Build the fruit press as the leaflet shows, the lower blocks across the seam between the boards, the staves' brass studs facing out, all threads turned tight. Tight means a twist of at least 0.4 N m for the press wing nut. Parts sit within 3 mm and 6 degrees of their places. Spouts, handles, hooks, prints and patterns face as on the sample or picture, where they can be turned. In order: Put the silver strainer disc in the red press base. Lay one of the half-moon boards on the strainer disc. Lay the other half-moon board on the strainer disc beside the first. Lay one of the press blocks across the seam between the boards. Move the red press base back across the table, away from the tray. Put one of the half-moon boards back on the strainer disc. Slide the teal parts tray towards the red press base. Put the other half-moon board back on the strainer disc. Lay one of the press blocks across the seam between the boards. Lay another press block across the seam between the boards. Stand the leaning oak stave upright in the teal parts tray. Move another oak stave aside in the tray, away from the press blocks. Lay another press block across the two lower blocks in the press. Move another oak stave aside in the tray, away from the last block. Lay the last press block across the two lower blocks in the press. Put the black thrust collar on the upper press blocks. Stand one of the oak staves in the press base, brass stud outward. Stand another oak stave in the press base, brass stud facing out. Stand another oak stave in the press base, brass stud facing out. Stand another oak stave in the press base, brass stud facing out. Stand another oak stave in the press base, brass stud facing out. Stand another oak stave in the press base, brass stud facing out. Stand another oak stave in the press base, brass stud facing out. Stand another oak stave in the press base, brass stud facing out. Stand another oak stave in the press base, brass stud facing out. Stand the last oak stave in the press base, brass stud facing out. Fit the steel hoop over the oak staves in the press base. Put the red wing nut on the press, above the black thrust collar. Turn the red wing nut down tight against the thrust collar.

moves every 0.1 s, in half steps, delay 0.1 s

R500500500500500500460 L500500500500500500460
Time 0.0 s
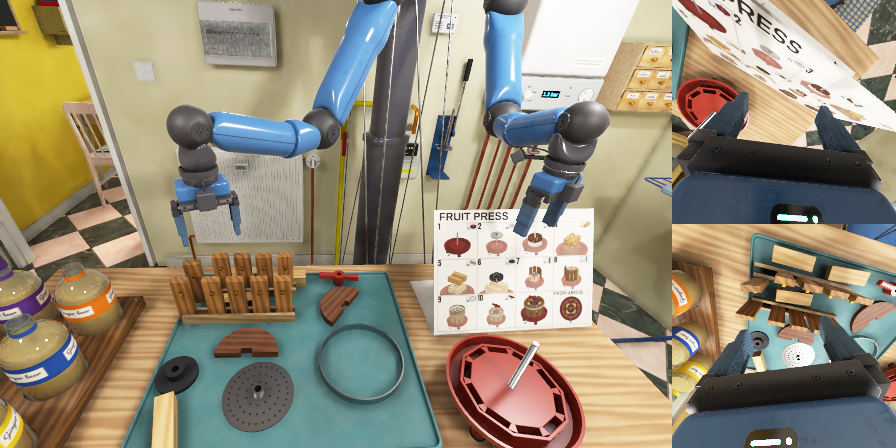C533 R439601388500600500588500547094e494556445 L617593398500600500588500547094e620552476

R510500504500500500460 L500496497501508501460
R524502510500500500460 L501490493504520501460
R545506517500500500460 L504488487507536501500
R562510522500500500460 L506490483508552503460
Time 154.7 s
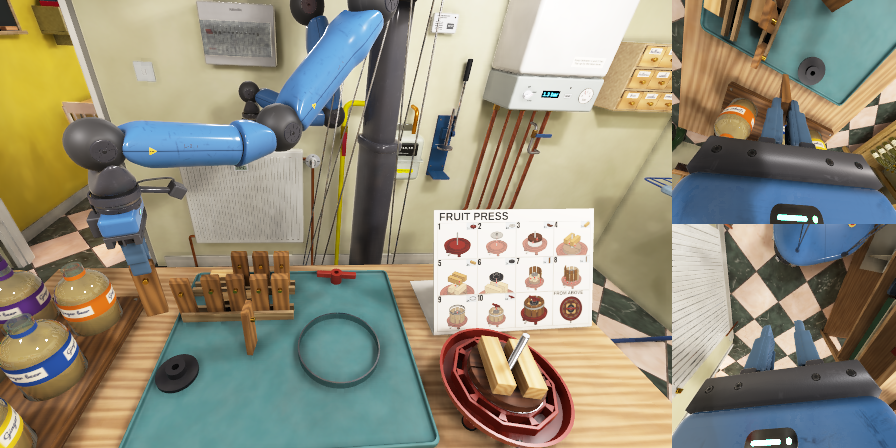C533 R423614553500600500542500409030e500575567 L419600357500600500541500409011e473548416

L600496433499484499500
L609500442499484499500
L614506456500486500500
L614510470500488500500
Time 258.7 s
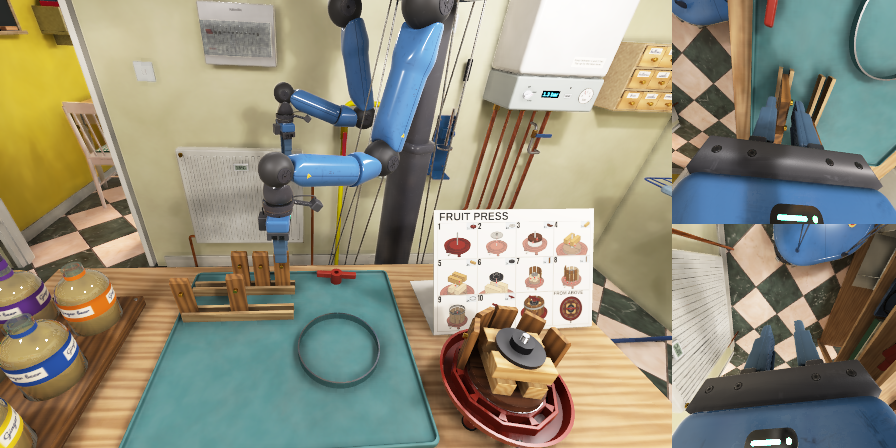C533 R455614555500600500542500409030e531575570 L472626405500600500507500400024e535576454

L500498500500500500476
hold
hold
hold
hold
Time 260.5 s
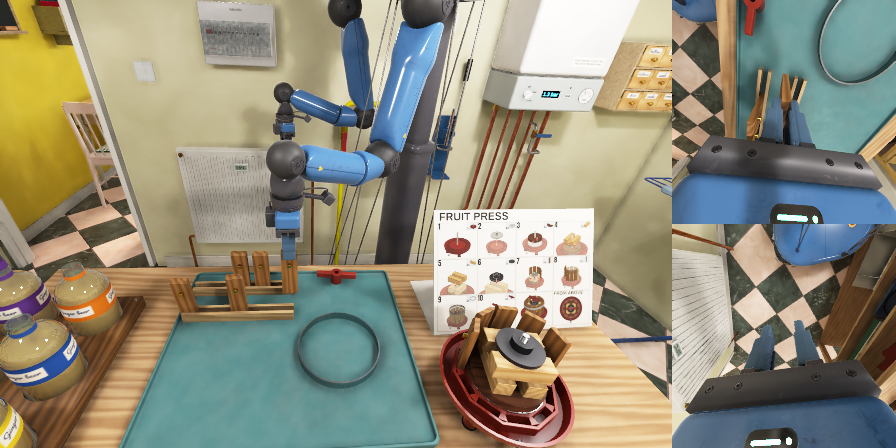C533 R454614555500600500542500409030e531575570 L480615391499600501514501401011e534575449

L563484402500482500500
L566484405500482500500
L569484408501482501500
L573482409501480501500
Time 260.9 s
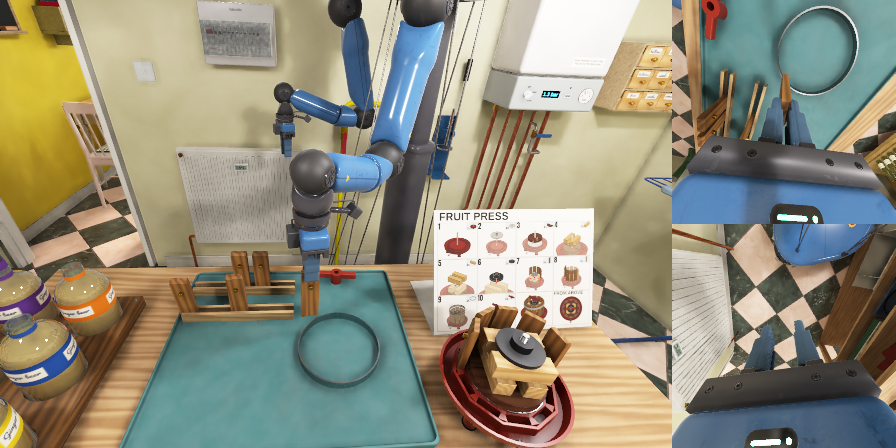C533 R454614555500600500542500409030e531575570 L495612370498600502527503404011e534572438

L577482413499478501500
L582482420499478501500
L589480425501478501500
L594480430501478501500
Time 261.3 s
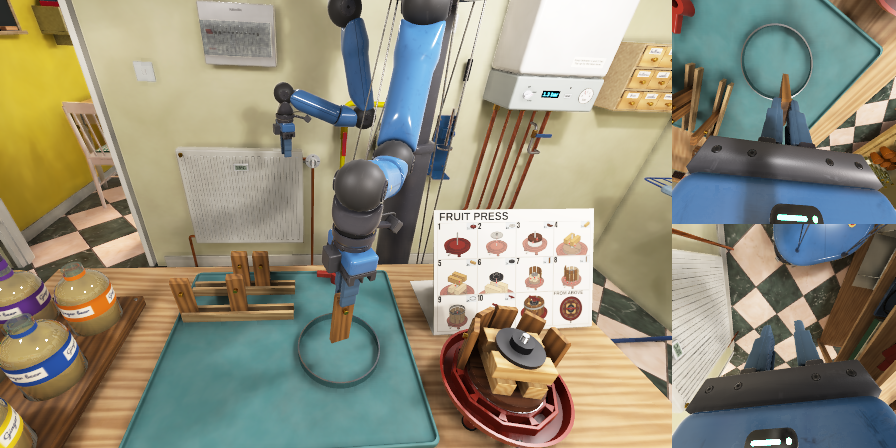C533 R455614555500600500542500409030e531575570 L513608352496600503542504409011e538568426

L596480437501478501500
L599480443500476503500
L603478447499476501500
L606478450500478500500
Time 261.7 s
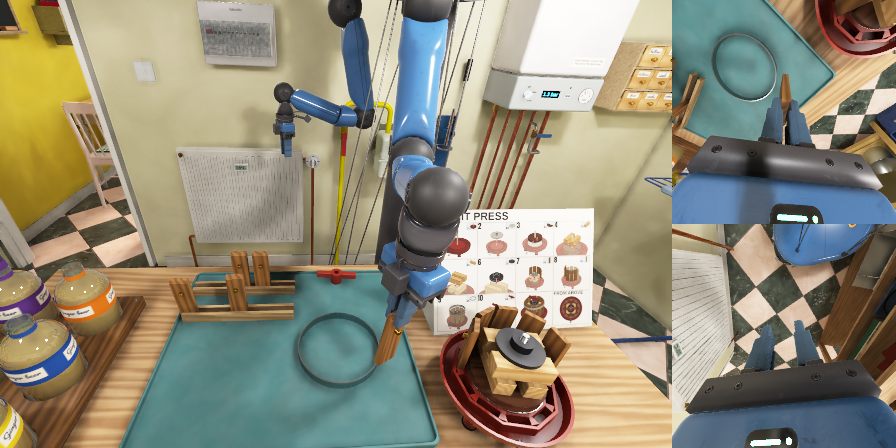C533 R455614555500600500542500409030e531575570 L535604338494600503557506418011e545562415

L604478452501478501500
L603480453500478503500
L606480453499478501500
L609478453499478501500
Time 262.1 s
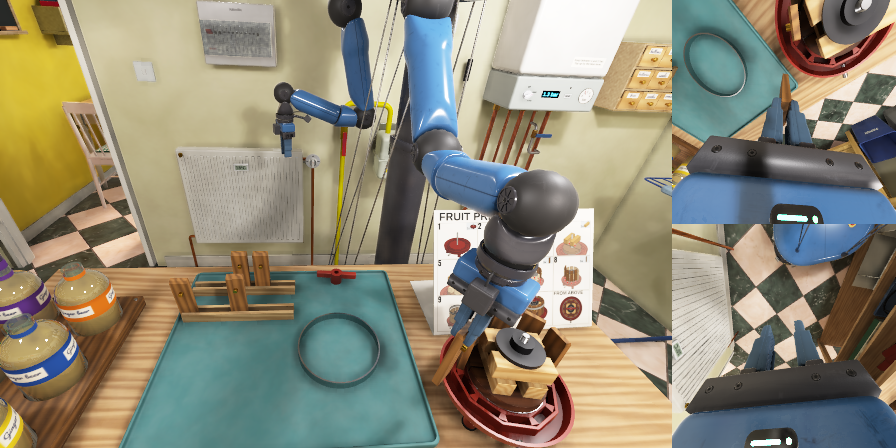C533 R455614555500600500542500409030e531575570 L558600328491600502570507429011e555555406

L607480457500478503500
L607482460500478503500
L612486467500480500500
L612492478500482500500
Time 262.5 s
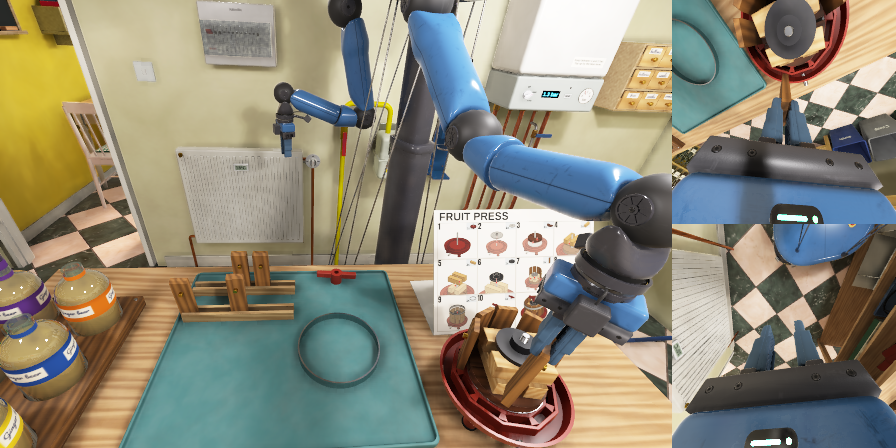C533 R455614555500600500542500409030e531575570 L582596318489599501581509442011e568543397

L600500498499484501500
L585510517499486501500
L568528539500488500500
L553540555500488500500
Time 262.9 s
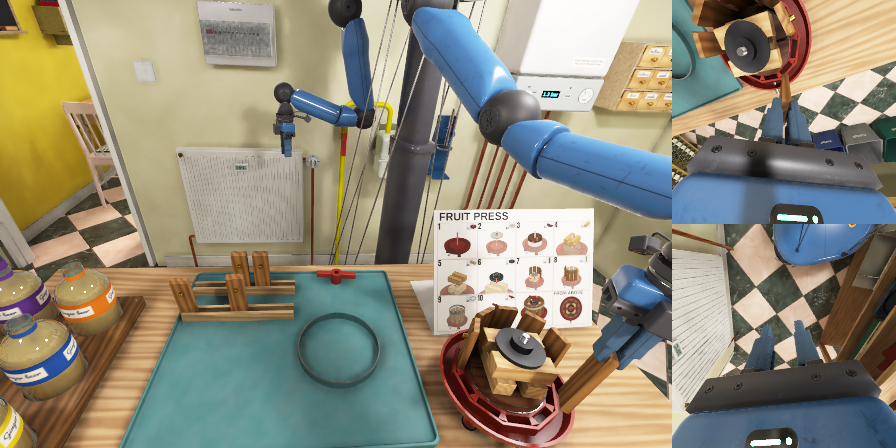C533 R455614555500600500542500409030e531575570 L603597319488599499587510452011e580533394

L533550555500490500500
L516550544500492500500
L504542527500494500500
L500528511
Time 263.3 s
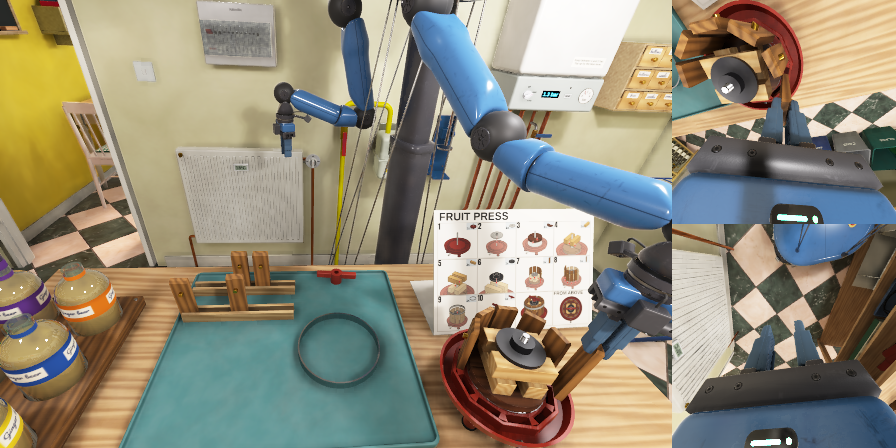C533 R455614556500600500542500409030e531575570 L609608330488599498590510458011e582544403

L500514503
L501506501
hold
hold
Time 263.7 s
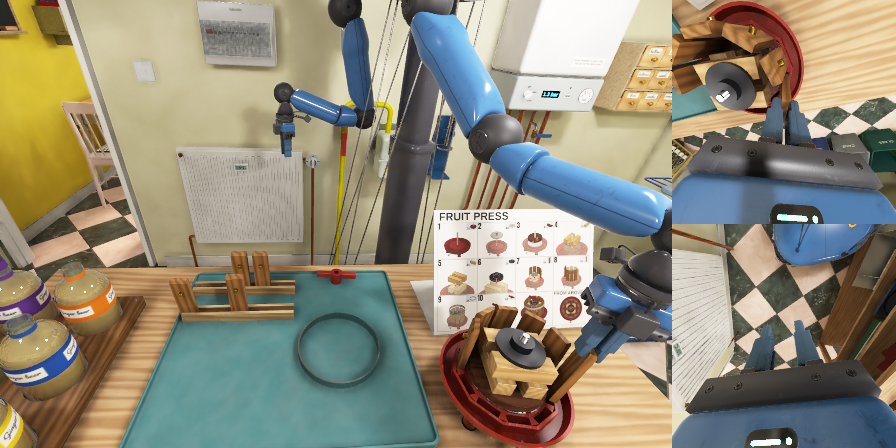C533 R455614555500600500542500409030e531575570 L609611331488599498591510459011e582546404

hold
L499500499
L499506499
L500510500499498501500
L500508503
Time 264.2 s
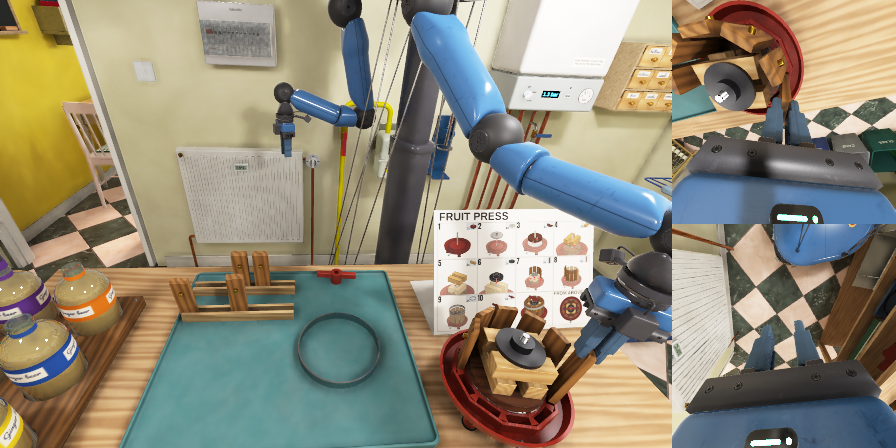C533 R455614555500600500542500409030e531575570 L609612331488599498591510459011e582545404

L503504503
L504502501
L506500503500500497500
L503500503500500494500
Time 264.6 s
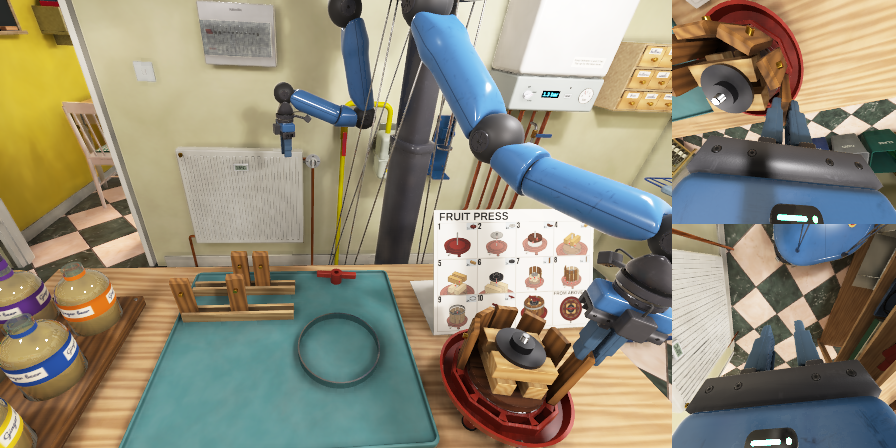C533 R455614555500600500542500409030e531575570 L610613331487599498591510459011e582546404

L500502500500500492500
L496506499500500492500
L496508499501500490500
L494506497
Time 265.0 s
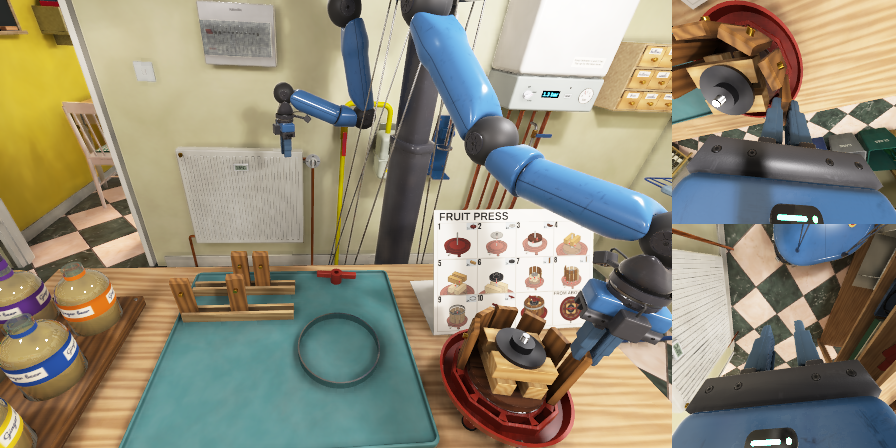C533 R454614556500600500542500409030e531575570 L609614331492600498591507459011e581547405

L496506499501500493500
L493506499501500493500
L493506499501500493500
L493506499500500494500
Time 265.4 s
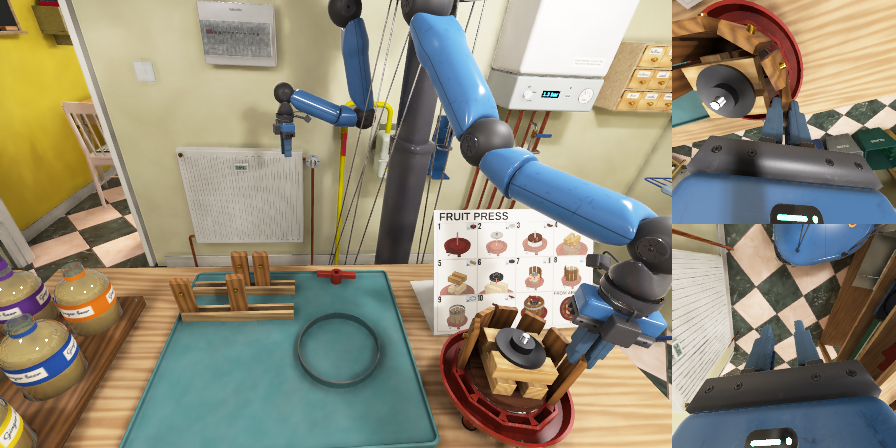C533 R455614555500600500542500409030e531575570 L608615331497600499591503459011e579548405

L493506499500500494500
L496508499
L497510500
L497510500500500500510
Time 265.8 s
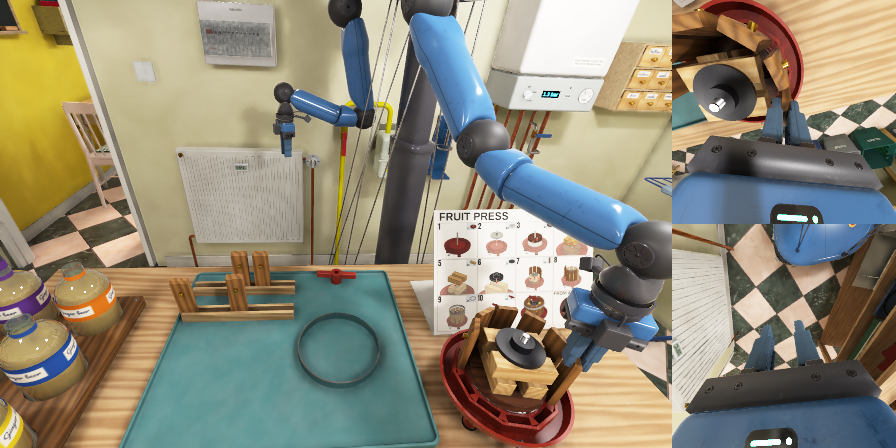C533 R455614555500600500542500409030e531575570 L607617331500600500591500459011e577549405

L499506499
L500502500
hold
hold
